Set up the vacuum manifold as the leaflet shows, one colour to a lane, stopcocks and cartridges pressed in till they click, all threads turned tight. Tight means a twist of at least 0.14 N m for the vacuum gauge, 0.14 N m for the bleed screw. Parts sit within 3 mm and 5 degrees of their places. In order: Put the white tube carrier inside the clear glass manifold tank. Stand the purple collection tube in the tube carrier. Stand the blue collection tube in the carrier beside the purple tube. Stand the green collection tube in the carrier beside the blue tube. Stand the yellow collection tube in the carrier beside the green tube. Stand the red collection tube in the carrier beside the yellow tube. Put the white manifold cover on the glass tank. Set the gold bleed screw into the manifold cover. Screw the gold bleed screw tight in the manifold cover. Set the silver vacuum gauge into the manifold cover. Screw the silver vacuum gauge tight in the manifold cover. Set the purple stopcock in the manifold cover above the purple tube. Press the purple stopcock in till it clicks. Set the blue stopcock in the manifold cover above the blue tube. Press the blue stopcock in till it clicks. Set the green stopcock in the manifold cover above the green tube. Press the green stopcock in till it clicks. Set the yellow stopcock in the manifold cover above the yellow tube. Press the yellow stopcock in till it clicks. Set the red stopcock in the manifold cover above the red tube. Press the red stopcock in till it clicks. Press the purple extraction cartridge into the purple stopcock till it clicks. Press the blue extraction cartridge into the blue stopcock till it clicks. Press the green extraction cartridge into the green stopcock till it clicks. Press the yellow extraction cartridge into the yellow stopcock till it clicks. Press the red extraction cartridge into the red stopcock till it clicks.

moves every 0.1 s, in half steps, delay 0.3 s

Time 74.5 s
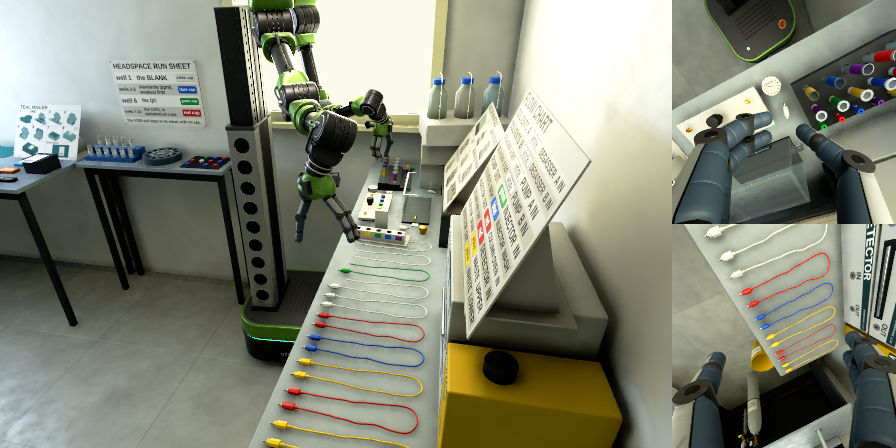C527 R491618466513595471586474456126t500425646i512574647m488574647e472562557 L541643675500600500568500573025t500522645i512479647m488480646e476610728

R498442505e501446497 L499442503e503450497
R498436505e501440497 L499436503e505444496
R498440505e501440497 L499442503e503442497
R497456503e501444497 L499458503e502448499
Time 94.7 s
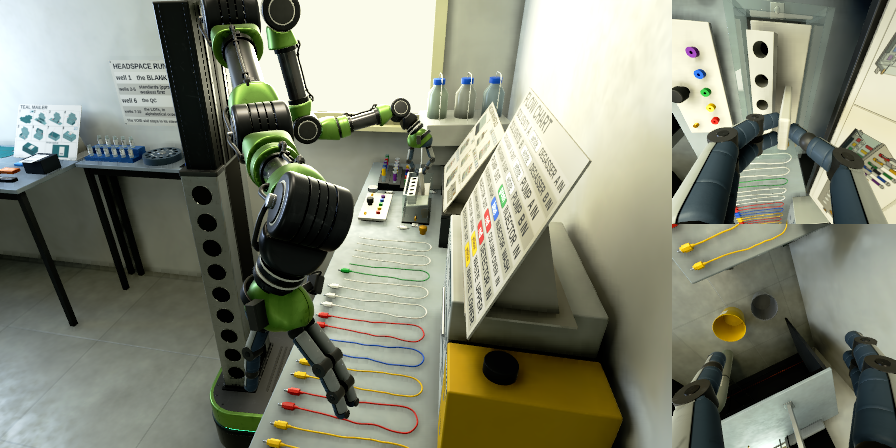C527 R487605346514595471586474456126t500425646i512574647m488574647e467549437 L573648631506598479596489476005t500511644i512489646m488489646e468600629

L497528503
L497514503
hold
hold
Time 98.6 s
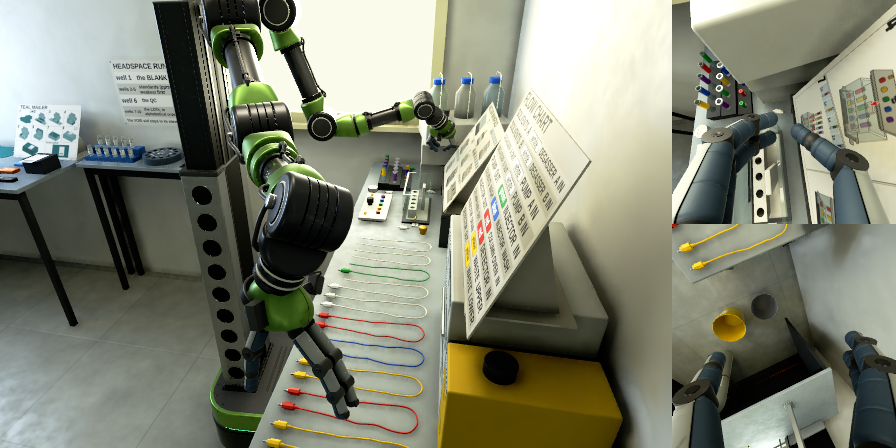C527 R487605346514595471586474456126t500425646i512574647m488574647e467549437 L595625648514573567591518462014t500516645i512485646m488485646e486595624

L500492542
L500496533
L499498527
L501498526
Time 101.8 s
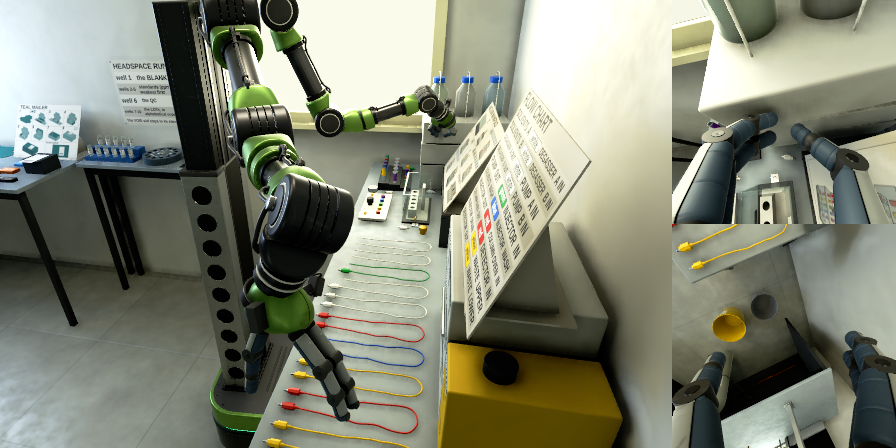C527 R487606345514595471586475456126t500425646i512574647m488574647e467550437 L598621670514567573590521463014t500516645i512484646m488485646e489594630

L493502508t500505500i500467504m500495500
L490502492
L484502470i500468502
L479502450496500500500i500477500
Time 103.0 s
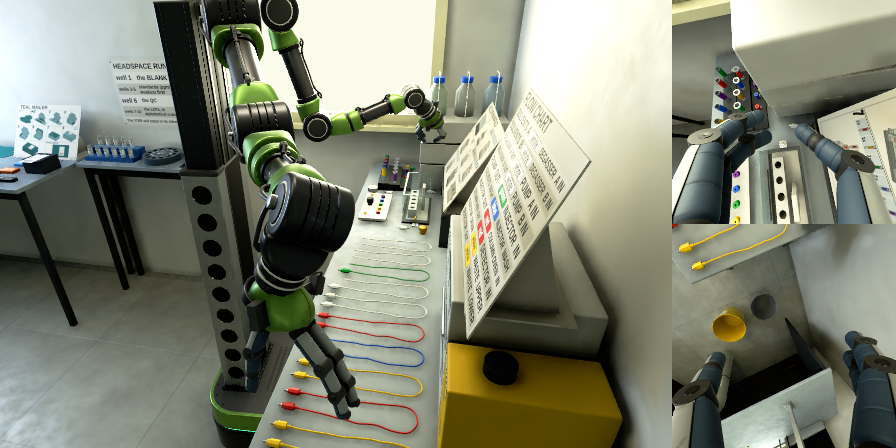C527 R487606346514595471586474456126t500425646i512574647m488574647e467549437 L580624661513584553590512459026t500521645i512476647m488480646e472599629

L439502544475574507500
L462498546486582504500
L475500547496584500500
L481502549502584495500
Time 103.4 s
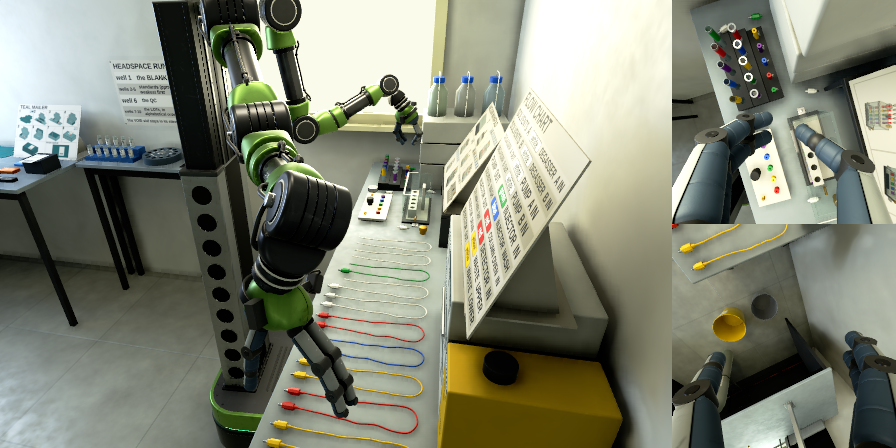C527 R486605346514595471586474456126t500425646i512574647m488574647e467548437 L562626665515596524578503437024t500521645i512479647m488480646e465600632

L488508550510582489500
L490516551517578479500
L496522548528574474500
L497526546535568471500
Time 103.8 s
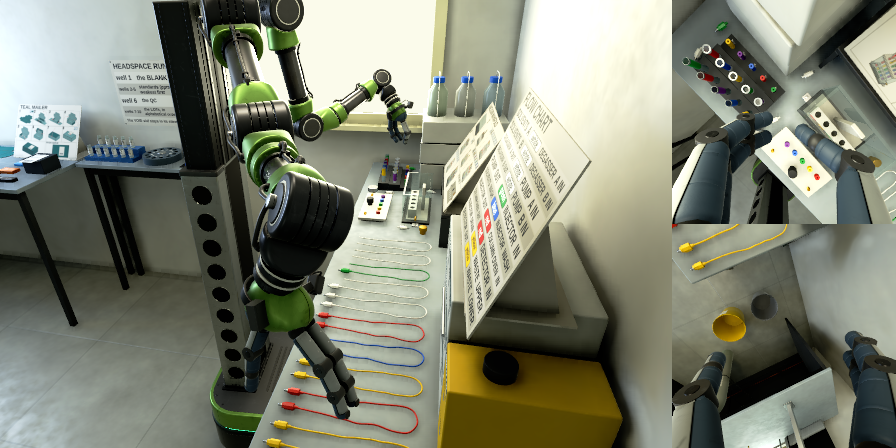C527 R487605346514595471586474456126t500425646i512574647m488574647e467548437 L558626672524596512542501409024t500521645i512480647m488480646e469599637

L495528542544566471500
L495526542548564476500
L492524541553566480500
L491522542553566486500
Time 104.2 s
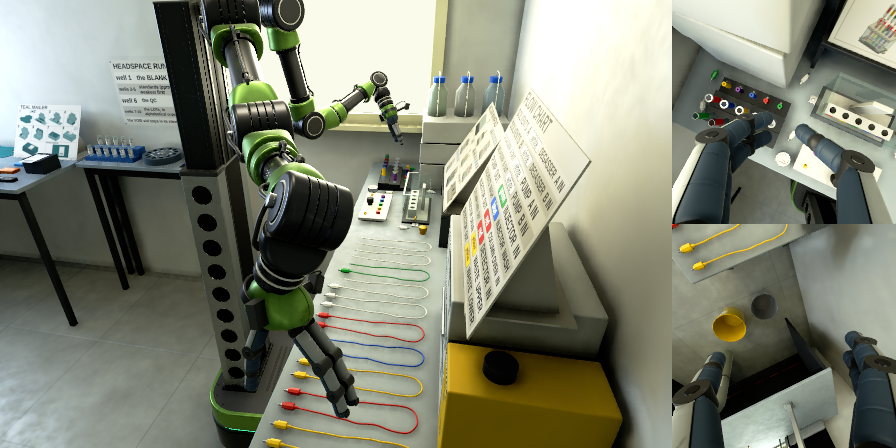C527 R487605346514595471586474456126t500425646i512574647m488574647e467548437 L558629679542590513504513401024t500521645i512480647m488480646e468599638

L488522541552566494500
L486522542552568498500
L486520542550568503500
L486520542548570509500
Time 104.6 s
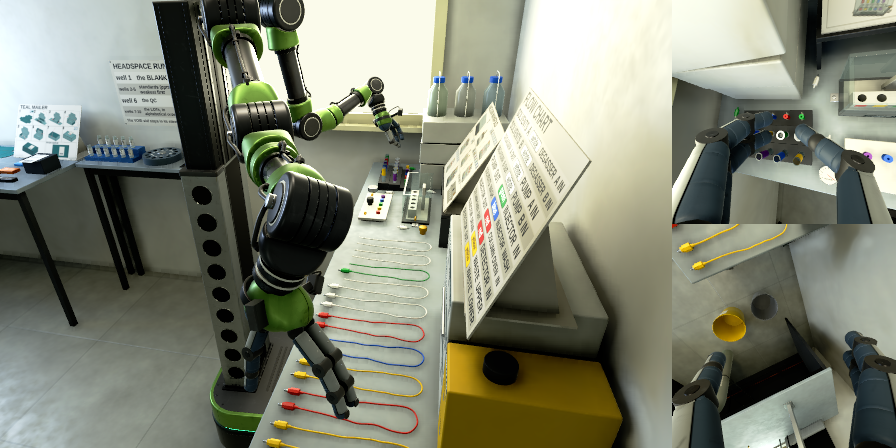C527 R487605346514595471586474456126t500425646i512574647m488574647e467548437 L557633686557580519472541413024t500521645i512480647m488480646e466600636

L488518541545570517500
L488520541543570522500
L489518543539570526500
L490520544534570531500
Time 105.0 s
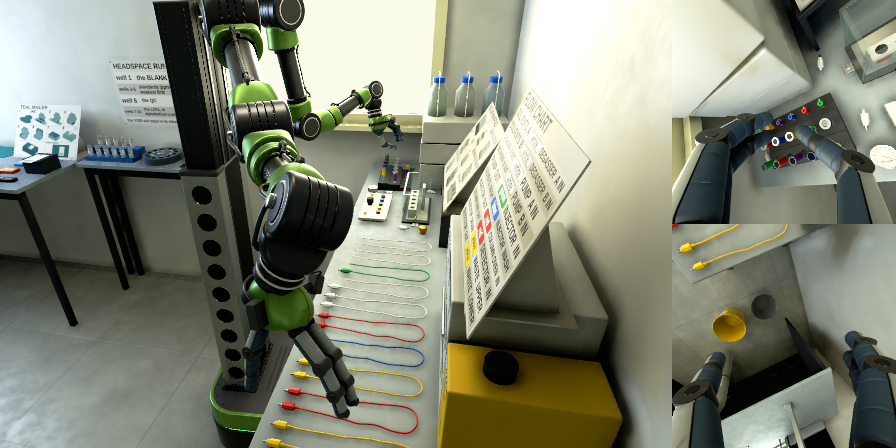C527 R487605346514595471586474456126t500425646i512574647m488574647e467548437 L556636692562576518444560443024t500521645i512480647m488480646e467599637

L490518544530570537500
L491520544526570541500
L491518542522568547500
L492520541517566552500
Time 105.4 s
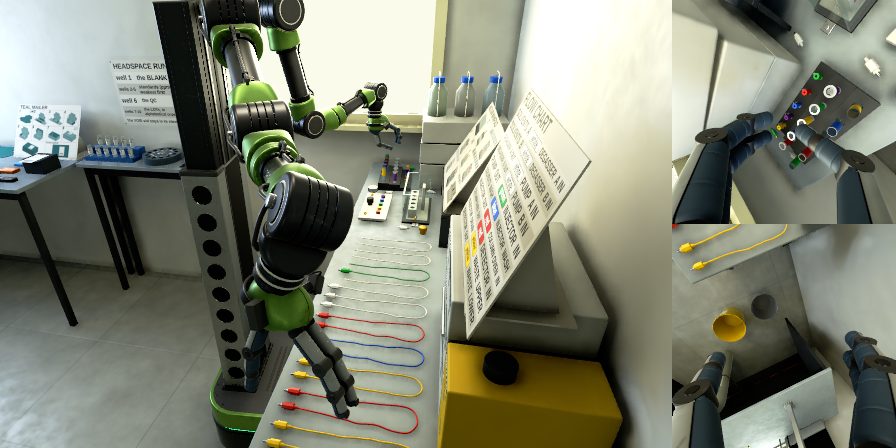C527 R487605346514595471586474456126t500425646i512574647m488574647e467548437 L554639698557582511420558482024t500521645i512480647m488480646e472598641

L491518537513562556500
L489518534508560560500
L487526528505556559500
L485538525503552554500
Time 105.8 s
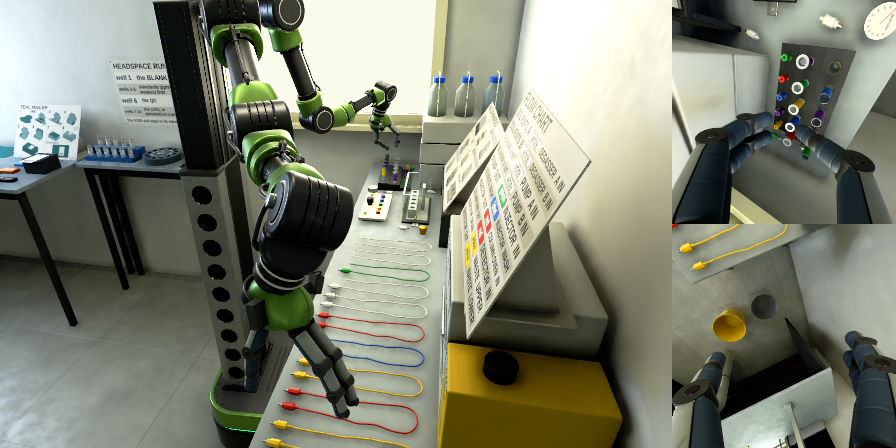C527 R487605346514595471586474456126t500425646i512574647m488574647e467548437 L552643704537593503409535521024t500521645i512480647m488480646e482594647

L487548519502542539500
L491548515504528522500
L493540510502516508500
L496530506503508501500
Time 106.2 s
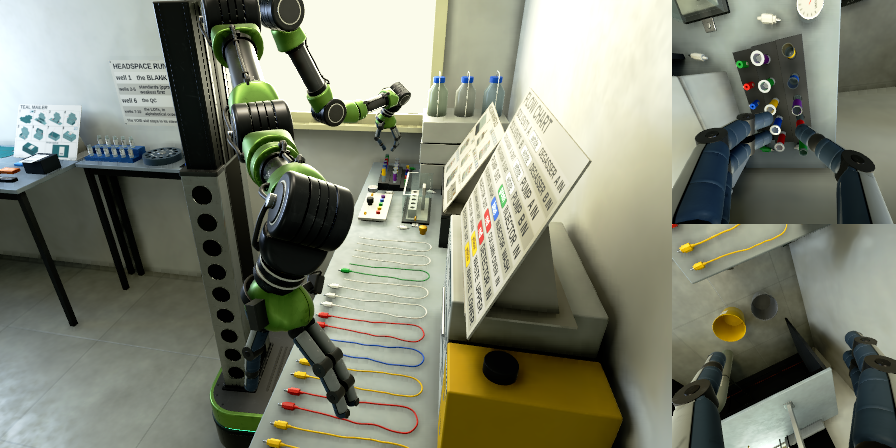C527 R487605346514595471586474456126t500425646i512574647m488574647e467548437 L550648709506600499413506549024t500521645i512480647m488480646e491590652

L497520503
L496512502
hold
hold
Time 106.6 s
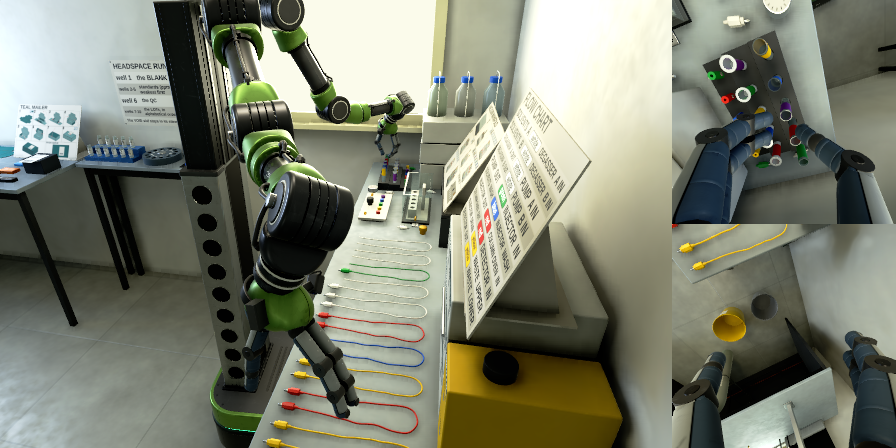C527 R487605346514595471586474456126t500425646i512574647m488574647e467548437 L549654710500600500418500558024t500521645i512480647m488480646e492589652

hold
hold
hold
hold
hold
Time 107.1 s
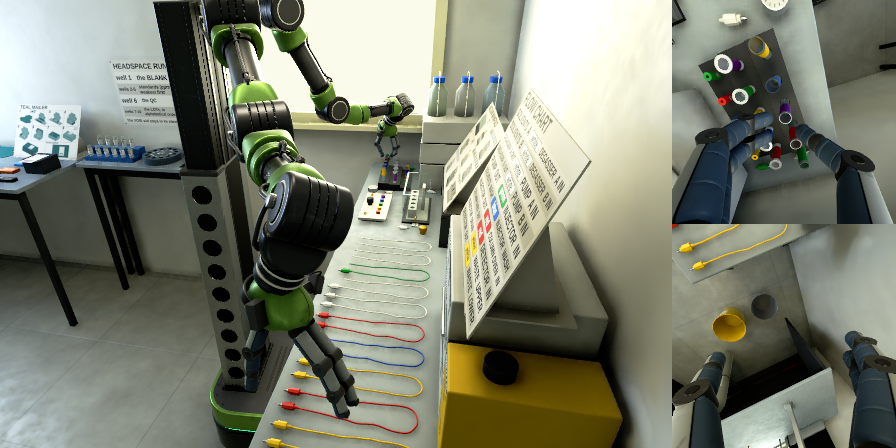C527 R487605346514595471586474456126t500425646i512574647m488574647e467548437 L549655710500600500419500558024t500521645i512480647m488480646e492589652

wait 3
L494508501
L488516499
L488528497
L490532498
L493530499
L496524502
hold
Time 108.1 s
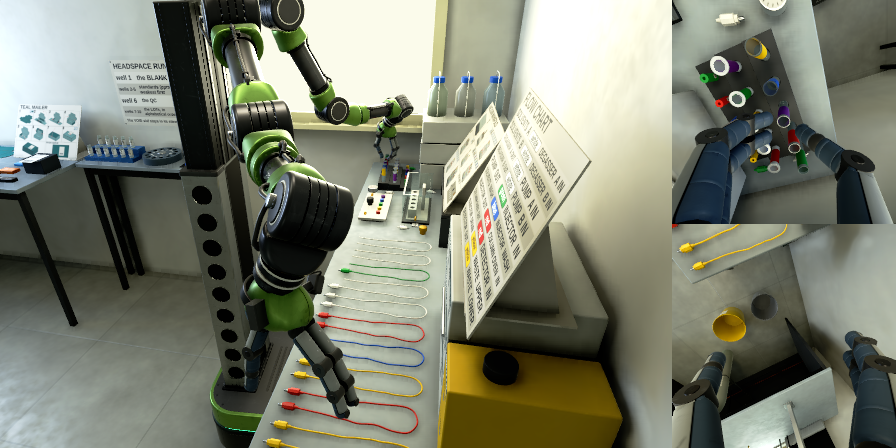C527 R487605346514595471586474456126t500425646i512574647m488574647e467548437 L548658710500600500419500558024t500521645i512480647m488480646e491590651

hold
hold
hold
Lt500497500i500505500m500504500
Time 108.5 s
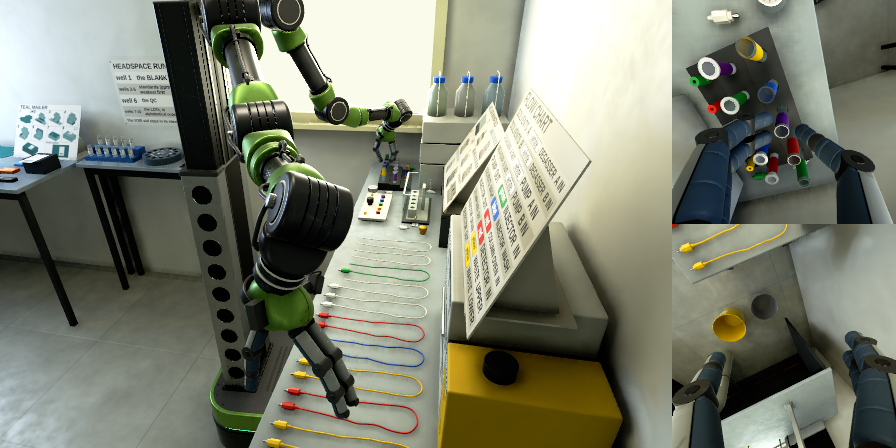C527 R487605346514595471586474456126t500425646i512574647m488574647e467548437 L547661709500600500419500558024t500521645i512480647m488480646e491590652

Lt500496500m500505500
Lt500496500i500505500
Lt500496500i500506500m500505500
Lt500496500i500505500m500505500
Lt500496500i500505500m500505500
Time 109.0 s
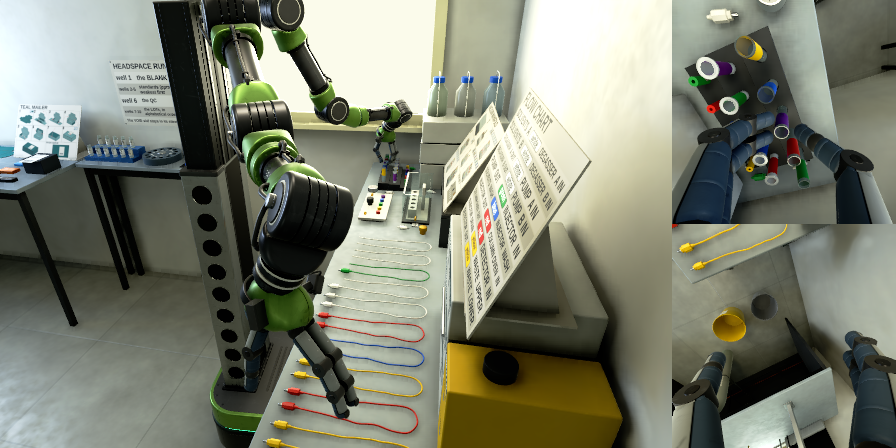C527 R487605346514595471586474456126t500425646i512574647m488574647e467548437 L547661709500600500419500558018t500518645i512483647m488483647e491590652

Lt500496500i500506500m500505500
Lt500496500i500506500m500505500
Lt500499500i500501500m500501500
Lt500496498i500503498m500503498
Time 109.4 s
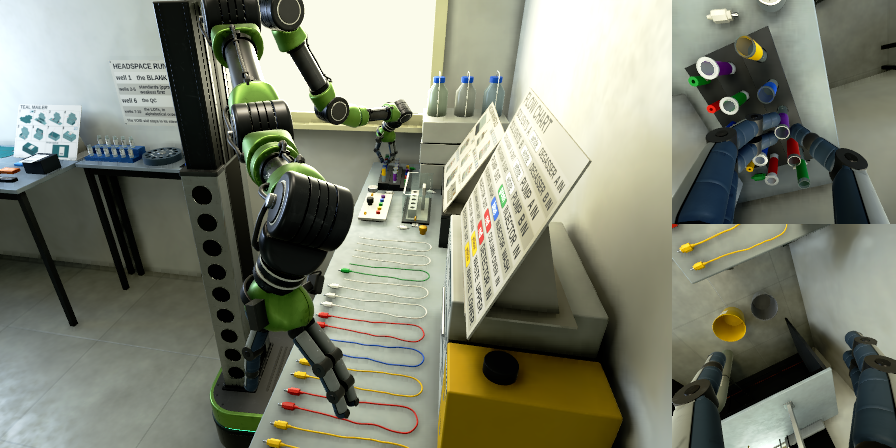C527 R487605346514595471586474456126t500425646i512574647m488574647e467548437 L547661709500600500419500558010t500515645i512488647m488487647e491590652

Lt500494497i500503497m500504497
Li500504498m500504498
Lt500494498i500505498m500505498
Lm500505499
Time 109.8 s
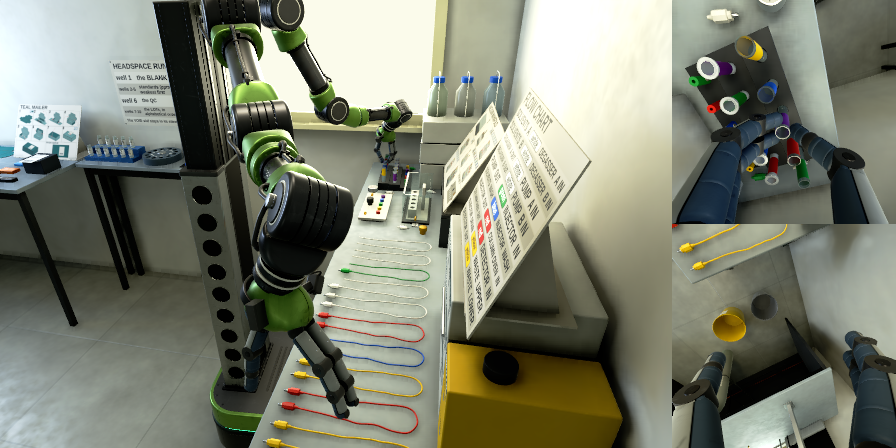C527 R487605346514595471586474456126t500425646i512574647m488574647e467548437 L547661709500600500419500558007t500514646i512490647m488489647e491590652

hold
hold
L499482503
L499462503
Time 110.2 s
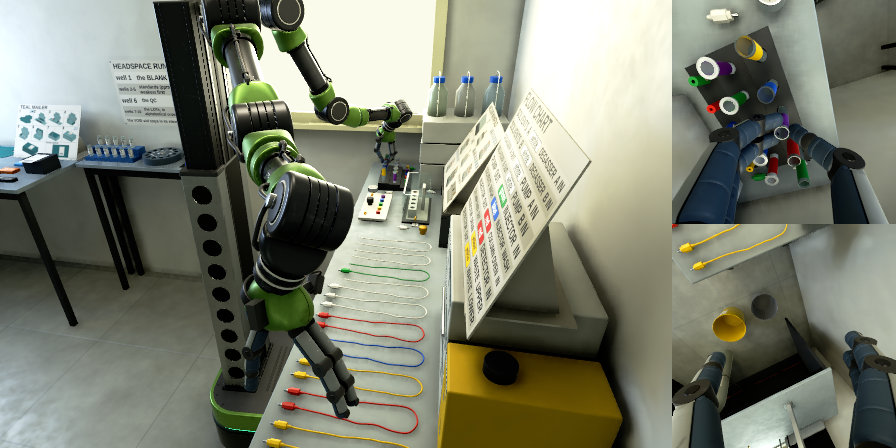C527 R487605346514595471586474456126t500425646i512574647m488574647e467548437 L547661709500600500419500558006t500513645i512490646m488489646e491590652

L497428497
L494404487500504500500
L507382472503514497500
L523376454505526491500
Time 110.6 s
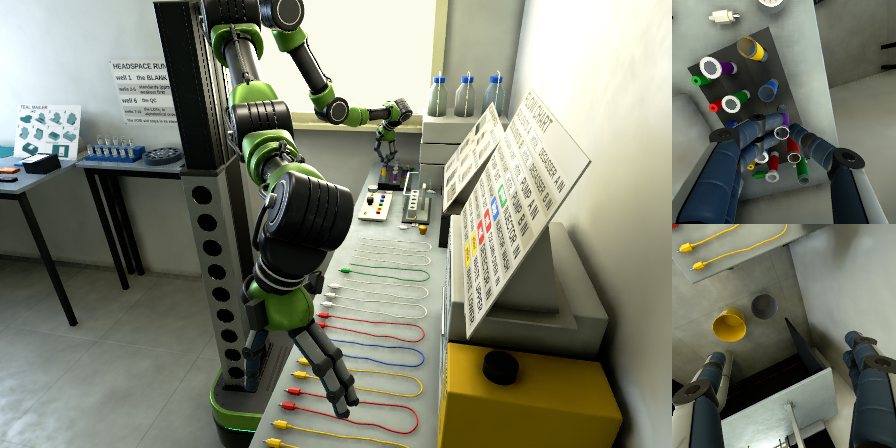C527 R487605346514595471586474456126t500425646i512574647m488574647e467548437 L547658710500600500419500558006t500513645i512490646m488489647e491590651

L524394418505540491500
L514422383504552494500
L510452354502558499500
L515470341500560500500
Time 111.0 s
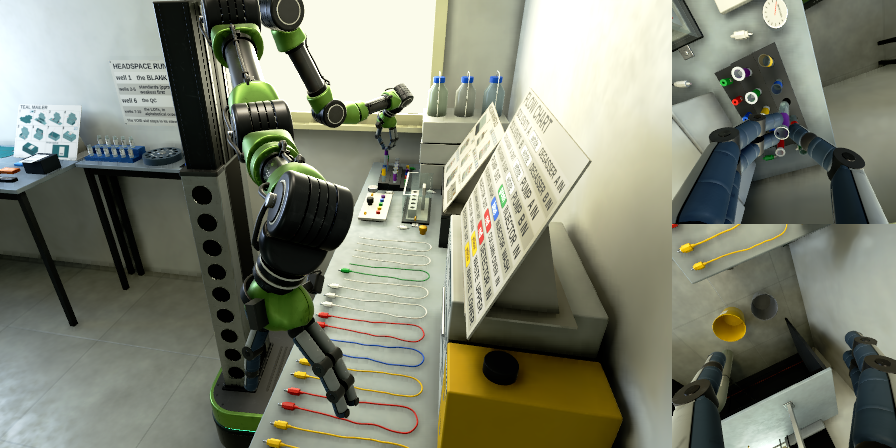C527 R487605346514595471586474456126t500425646i512574647m488574647e467548437 L549640705503600502424501565006t500513645i512490646m488489647e487593646

L520482339498558501500
L525490339496556502500
L525494339495556503500
L524492337495556504500
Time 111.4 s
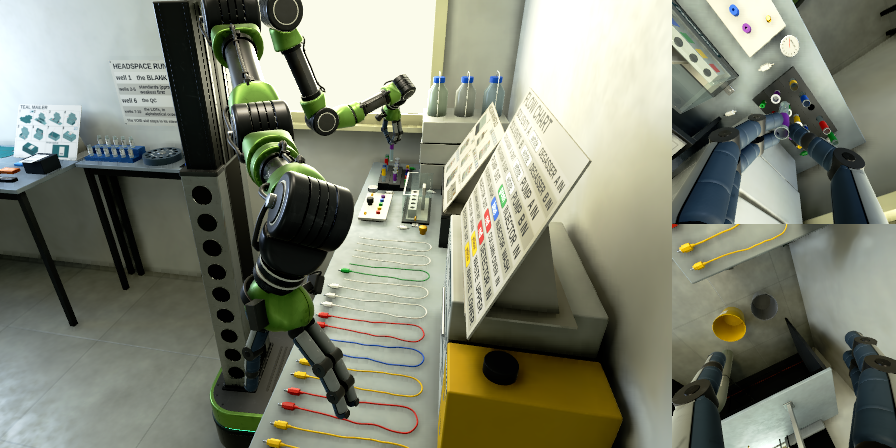C527 R487605346514595471586474456126t500425646i512574647m488574647e467548437 L552632682505600502447501585006t500513645i512490646m488489647e480597635

L524488337497558503500
L525482339496556502500
L527486338496554502500
L528496342495550503500
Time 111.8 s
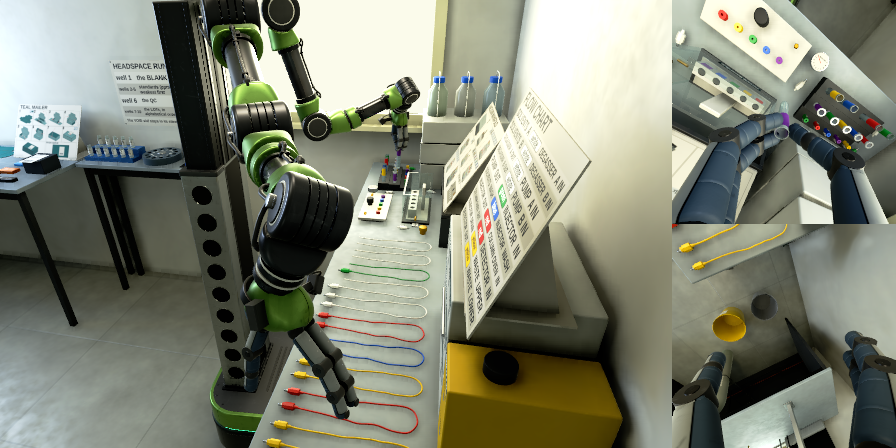C527 R487605346514595471586474456126t500425646i512574647m488574647e467549437 L556630660504600500471501596006t500513645i512490646m488489647e477598630

L528520351495546503500
L528544370496542502500i500504499m500506497
L519570408496530502500
L509586447498518501500
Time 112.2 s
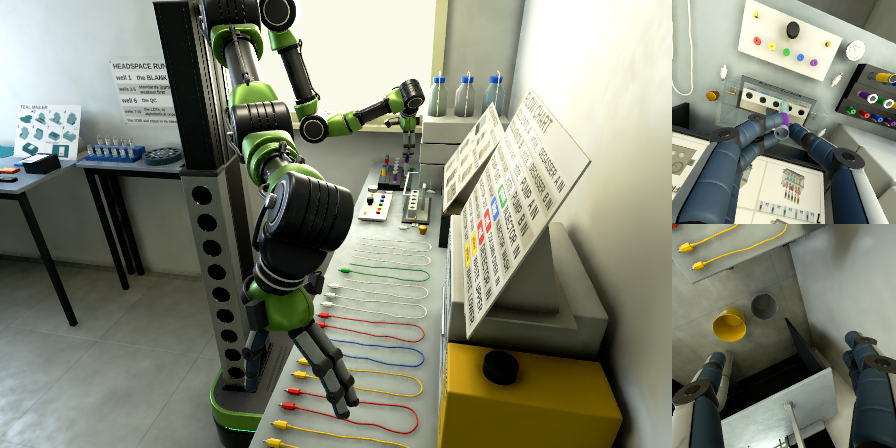C527 R487605346514595471586474456126t500425646i512574647m488574647e467549437 L562629630502600498504502600006t500513645i512490646m488489647e478598623

L497582479498508501500
L492568497498504501500
L492548502
L493534503
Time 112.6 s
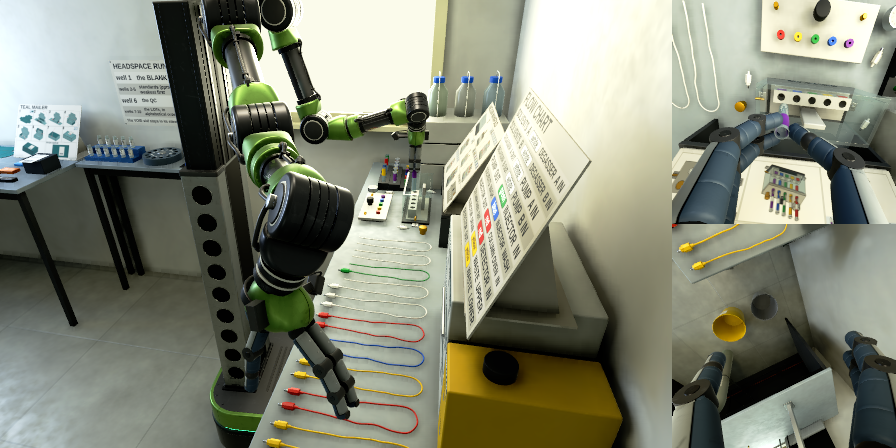C527 R487606346514595471586475456126t500425646i512574647m488574647e467549437 L565639615500600497520503598005t500513645i512490647m488490646e478597621

hold
hold
hold
hold
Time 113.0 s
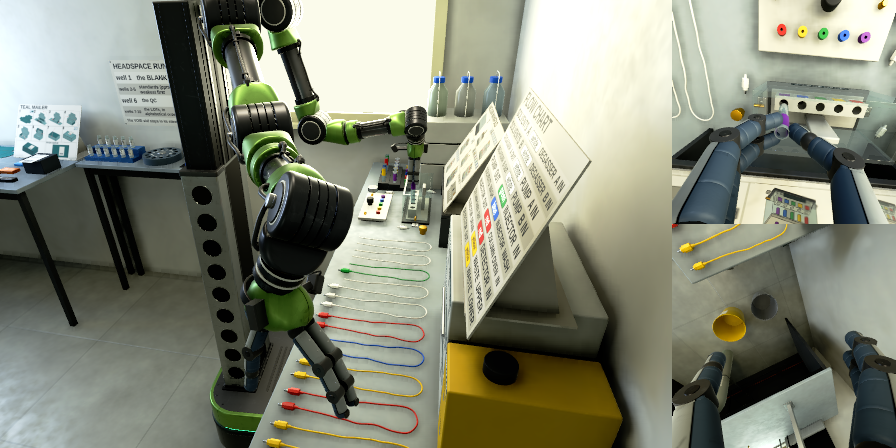C527 R487605346514595471586474456126t500425646i512574647m488574647e467549437 L564647615499600496522504598005t500513645i512490647m488490646e477598621

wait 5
L498508501500498500500
L500518500500496500500
L500528500
L499536503498496501500
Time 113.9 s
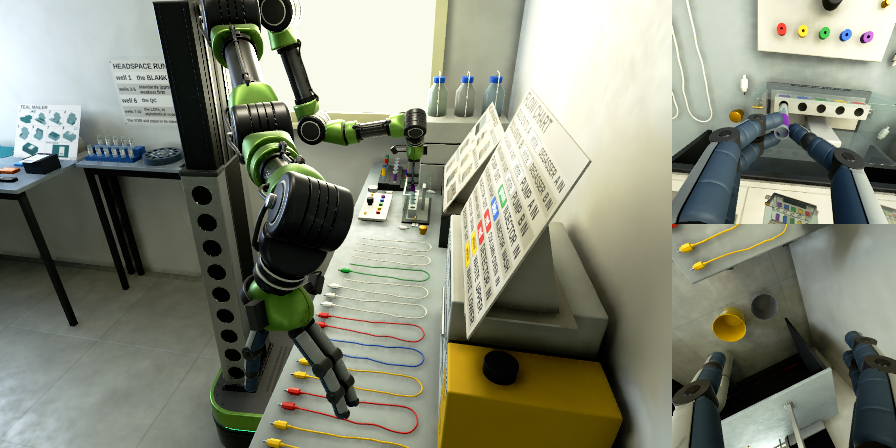C527 R487605346514595471586474456126t500425646i512574647m488574647e467549437 L564648615499600496522504598005t500513645i512490647m488490646e477598621

L497542503495498503500
L497546503492498502500
L499540503492500502500
L497532503494500501500m500505498
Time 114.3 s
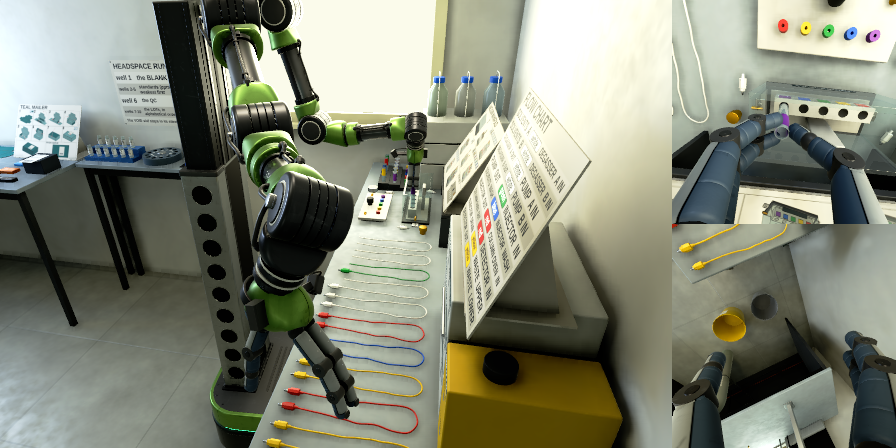C527 R487605346514595471586474456126t500425646i512574647m488574647e467549437 L564652615499600496520504598005t500513645i512490647m488490646e477598621

hold
L497510503
L499502503
hold
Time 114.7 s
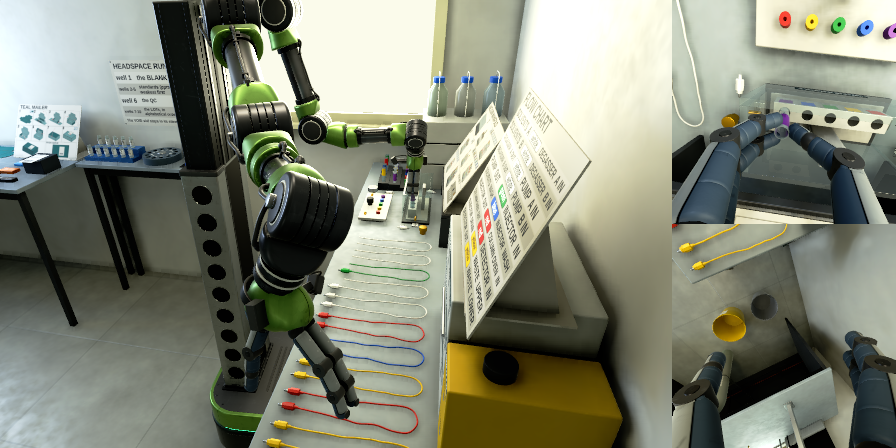C527 R487605346514595471586474456126t500425646i512574647m488574647e467549437 L564659615498600492519508598006t500513645i512490647m488490646e478598622

hold
Lt500497499i500502499m500502499
Lt500499500i500501500m500501500
Lt500502500i500498500m500499500
Lt500503500i500497500m500498500
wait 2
